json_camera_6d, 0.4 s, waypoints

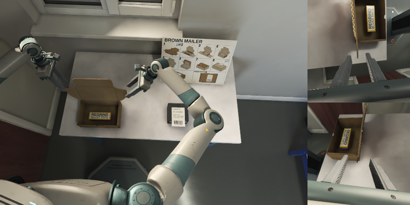R -139 -67 1073, -65 39 65, 2 -85 53, 62. L -480 -96 1026, 14 52 84, 5 84 -53, 40. Base. Camera 1969, 0 -33 -94
{"right": {"position": [-0.139, -0.067, 1.073], "rotation": [-0.762, -0.354, -0.542, 0.017, -0.848, 0.530], "gripper": 0.062}, "left": {"position": [-0.480, -0.096, 1.026], "rotation": [0.989, -0.113, -0.094, 0.046, 0.844, -0.534], "gripper": 0.040}, "base": [0.000, 0.000, 0.000]}

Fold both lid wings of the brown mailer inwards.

{"right": {"position": [-0.157, -0.056, 1.090], "rotation": [-0.763, -0.354, -0.541, 0.019, -0.849, 0.528], "gripper": 0.062}, "left": {"position": [-0.471, -0.077, 1.063], "rotation": [0.991, -0.057, -0.117, -0.013, 0.849, -0.528], "gripper": 0.040}, "base": [0.000, 0.000, 0.001]}
